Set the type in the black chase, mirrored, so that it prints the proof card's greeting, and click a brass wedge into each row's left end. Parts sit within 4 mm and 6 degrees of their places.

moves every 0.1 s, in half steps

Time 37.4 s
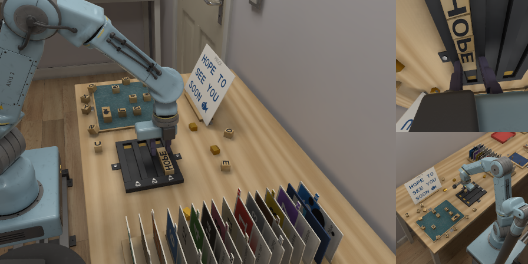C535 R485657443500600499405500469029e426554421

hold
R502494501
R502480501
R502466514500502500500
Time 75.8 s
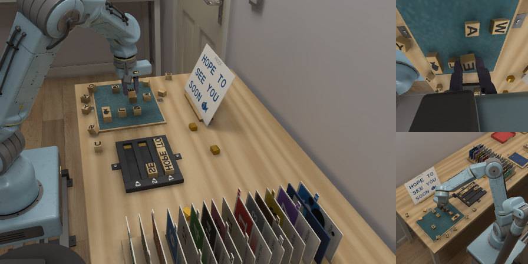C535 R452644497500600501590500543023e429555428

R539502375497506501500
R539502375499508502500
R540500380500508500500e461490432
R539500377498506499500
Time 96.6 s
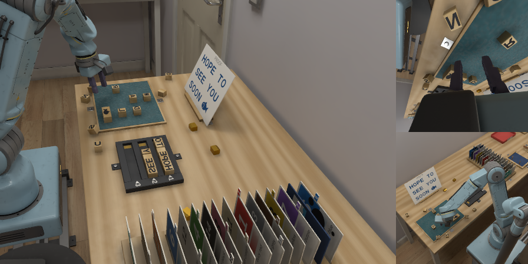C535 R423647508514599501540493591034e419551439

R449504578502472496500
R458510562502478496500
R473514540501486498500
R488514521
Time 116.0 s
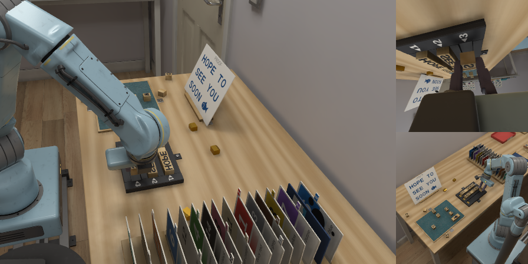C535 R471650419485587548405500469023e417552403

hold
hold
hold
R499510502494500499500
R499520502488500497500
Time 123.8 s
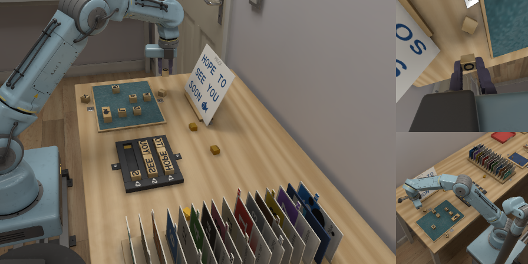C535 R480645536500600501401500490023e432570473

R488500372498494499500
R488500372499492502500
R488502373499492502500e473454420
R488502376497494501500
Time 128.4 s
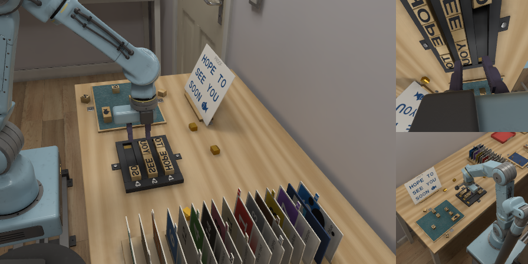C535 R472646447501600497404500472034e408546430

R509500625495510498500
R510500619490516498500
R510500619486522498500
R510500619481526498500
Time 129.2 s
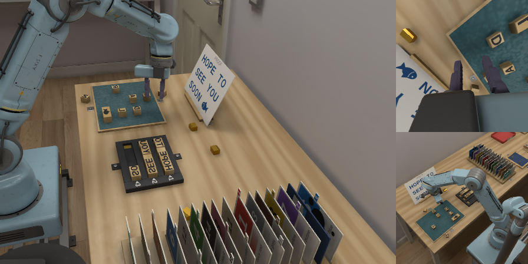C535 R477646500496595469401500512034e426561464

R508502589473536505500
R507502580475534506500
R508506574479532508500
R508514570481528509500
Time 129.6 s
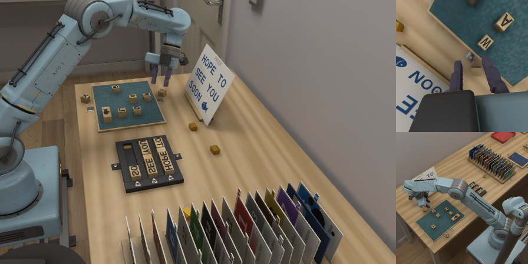C535 R479646519482587454407500537034e434580484

R506522555485524509500
R505528533491514505500
R505524513497506503500
R500514504499502502500
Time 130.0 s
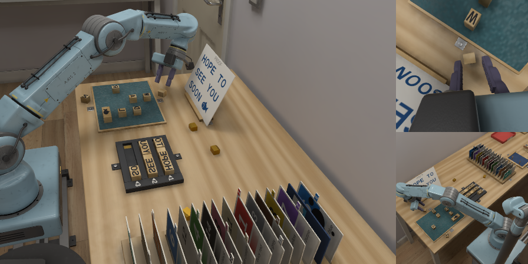C535 R479652528473582450413500549034e438595494

hold
R501500498500500500500
hold
hold
R502514501
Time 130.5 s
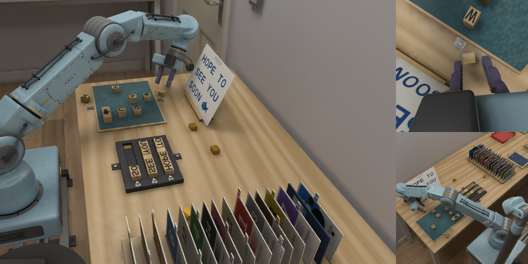C535 R479652528472582450413500549034e439595494

R504528502500498500500
R504532502e512512497
R501526498e511508496
R501518498
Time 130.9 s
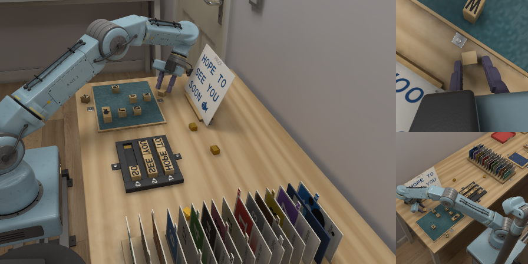C535 R480658528473582450412500548034e440598494

R500510500
hold
hold
hold
R500500500500500500485
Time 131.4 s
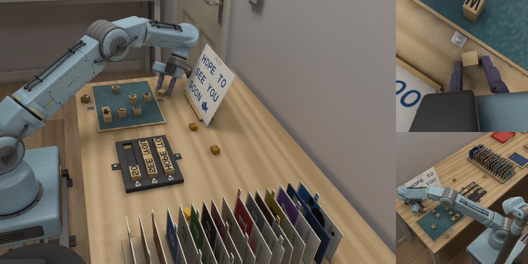C535 R480660528473582450412500548034e441598494

hold
hold
hold
hold
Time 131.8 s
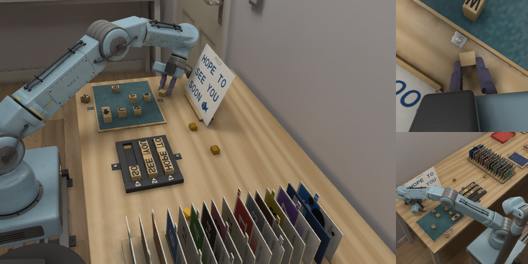C535 R480660528473582450412500548023e441598494

hold
R500490500502500501494
R500472500
R499452493503498499500
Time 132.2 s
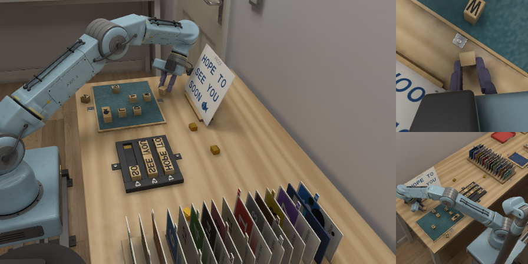C535 R480656528472582451412499548023e440597494

R498436481506496496500
R494438464512492492500e482418448
R493456448520488489500e480400423
R492472441526486487500
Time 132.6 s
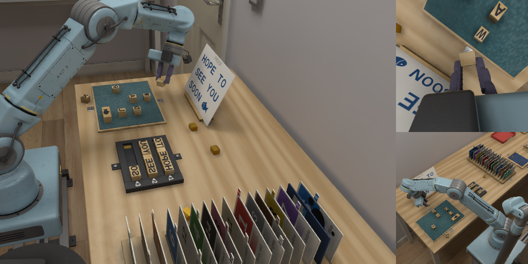C535 R479645520480588457409500543023e436580483

R491484434529484489500
R490494430532482488500
R490498425532482488500
R488500420536480488500
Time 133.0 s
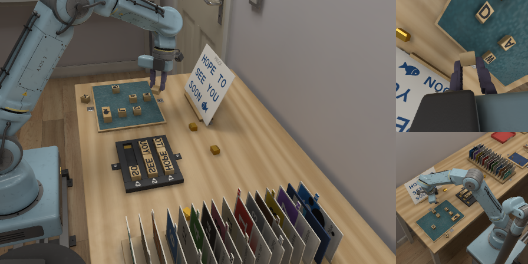C535 R477643505492597477405500531023e427561463

R490502412540478490500
R489500409542478490500
R490500412541478492500e443460419
R490500416537478495500e450472436
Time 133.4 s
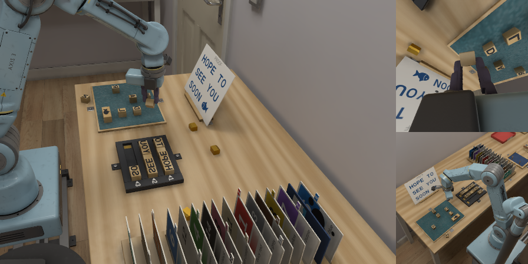C535 R474643483501599511401500512023e415550442

R493502420537480497500
R492500426536482499500
R491500428536480499500
R491500428535480501500
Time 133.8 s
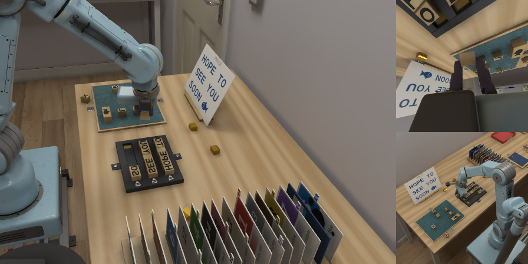C535 R472643466499593538400500498023e408546430

R490502425534480502500
R490500425534480502500
R492500417540478505500
R489502403545476507500
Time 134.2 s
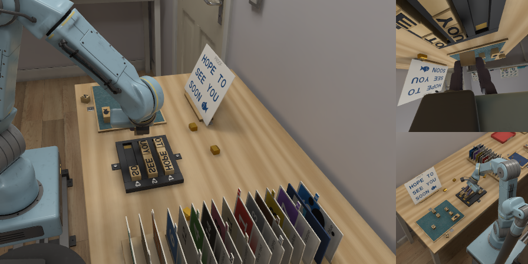C535 R469643448489578562401500483023e412548419

R489508405544476509500e557532414
R490514416538478509500e556538411
R495522438527484508500
R497528468515490505500
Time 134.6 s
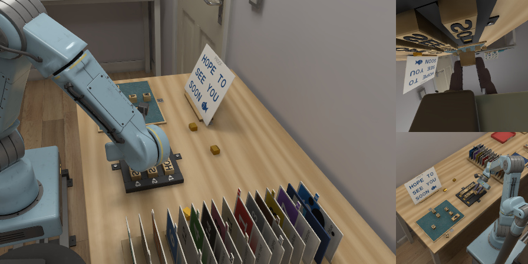C535 R467646432476558577405500470023e423555402

R498524486
R498512495
hold
hold
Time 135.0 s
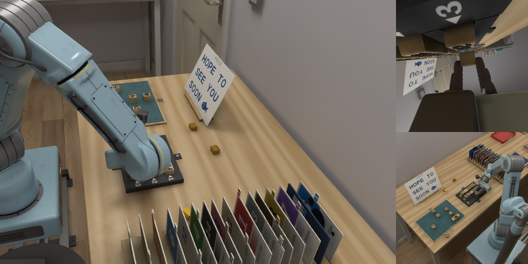C535 R467649431475557578405500469023e426557399

hold
hold
R503510499502498501500
R503520497504498502500
R503526497
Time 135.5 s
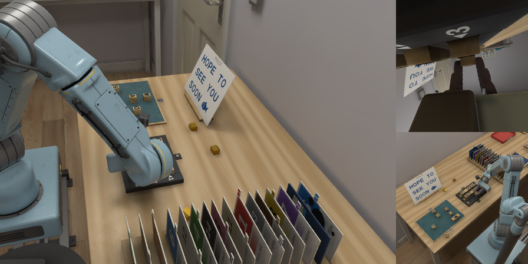C535 R467652431473556578405500468023e428559398

R501524498
R500520500
R500514500
hold
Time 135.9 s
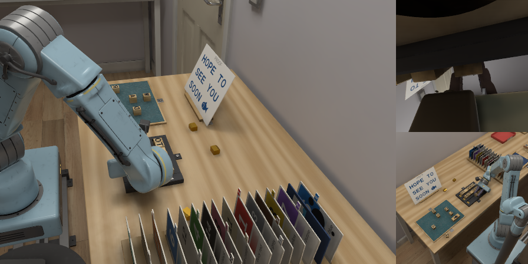C535 R467655431473556578405500468023e431561396

hold
hold
R500500500
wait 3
R500500500500500500510
R500500500500500500507
hold
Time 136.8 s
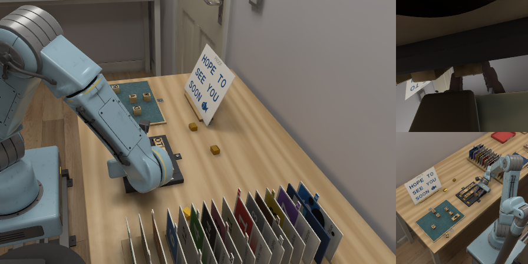C535 R467655431473556578405500468031e430561396

hold
R502496501
R502484501
R498470508498502499500
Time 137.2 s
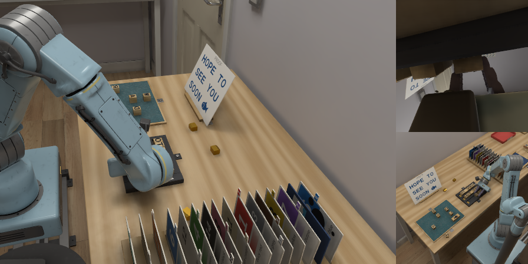C535 R467654431473556578405500468030e430560397

R487458525492506498500
R469458548484510497504
R452476572475514493500
R440492589470520493500
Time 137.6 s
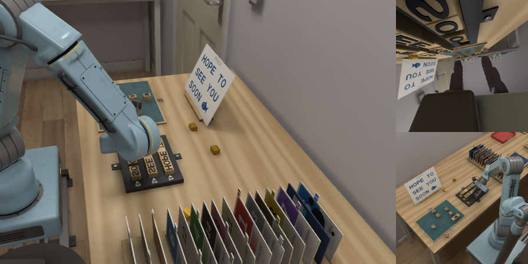C535 R463646438479563574404499473034e417551409

R432498601466522493500
R434500597466522493500
R438500593468522494500
R440500589469520497500
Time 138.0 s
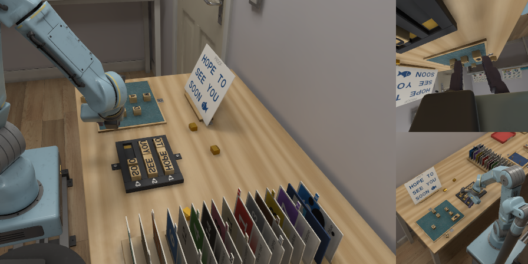C535 R449646460494581558401500490034e394543427

R448500575474518499500
R457500564478516501500
R459500560478514501500
R463500558479512502500
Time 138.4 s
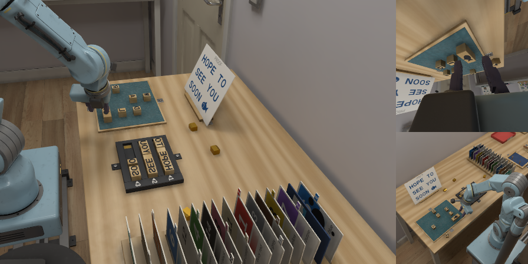C535 R437646478502592538400500504034e383542432

R465500552481512502500
R469500549483512503500
R467500549484512501500
R466500550484514501500
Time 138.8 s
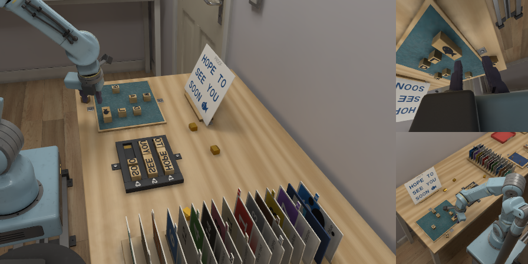C535 R430646490503597525401500512034e383542434

R466500550483514503500
R468500551482512505500
R468500551483512503500
R471504544484512501500
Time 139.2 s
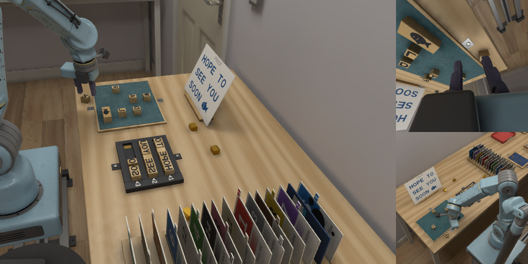C535 R422646501502599512402500521034e393543437

R477510536488510501500
R482512529490508502500
R481512527492506503500
R484516526492506503500e513510539
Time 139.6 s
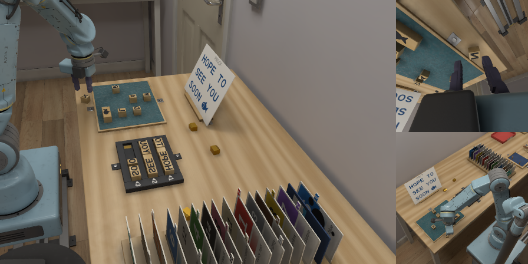C535 R418648508501600503404500527034e401546444

R487526518495504502500e496508542
R492526512497502501500e491506533
Re494502517
R500502500
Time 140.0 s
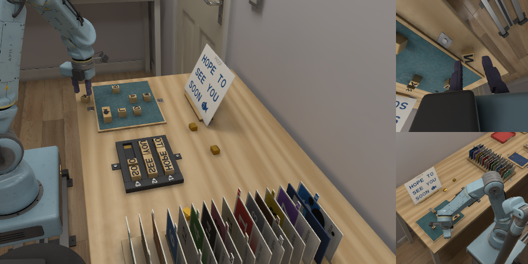C535 R416653511500600500404500529034e401547451

hold
hold
hold
R500514500499498502500
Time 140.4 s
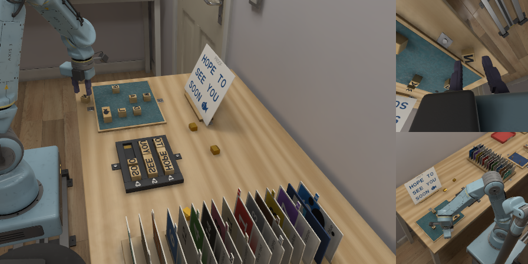C535 R416653511500600500404500529034e400547451

R502526501499496502500
R504522502
R500510500e498502508
R500504500e494500504
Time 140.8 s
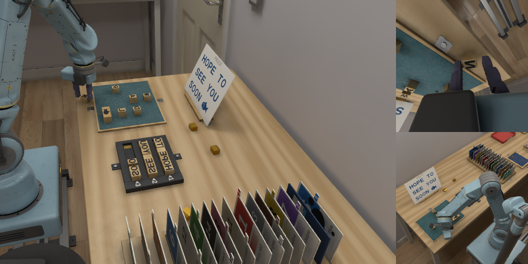C535 R416657511500600500404500527034e403548454

hold
hold
hold
R500500500500500500485
hold
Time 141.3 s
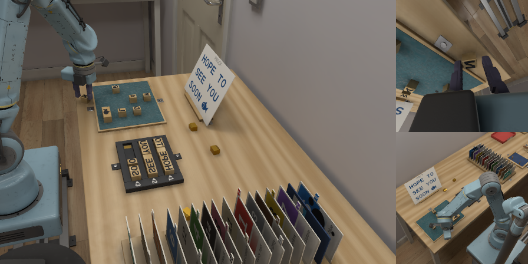C535 R416657511500600500404500527034e402548454

hold
hold
hold
hold
R500496500500500500494
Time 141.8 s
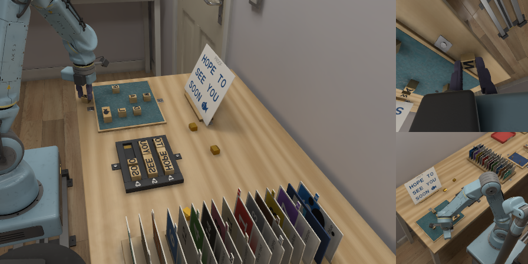C535 R416657511500600500404500527023e402548454

R500482500
R501466498e473490481
R509450484500496500500e465484466
R519440469500492500500
